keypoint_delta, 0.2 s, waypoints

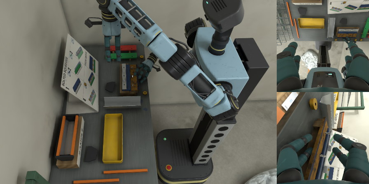R 10 1072 933, -57 31 -76, -18 -95 -25, 47, tips 19 -32 131, 19 32 131, -19 32 131, -19 -32 131. L -90 581 662, 0 100 0, -5 0 100, 112, tips 19 66 131, 19 -66 131, -19 -66 131, -19 66 131. Base. Camera 1125, 1 80 61, 100 -1 0

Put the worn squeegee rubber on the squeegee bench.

R500500500498491498501509502t500505500i500496500m500496500r500504500 L500500500500500500500500500 B500500500
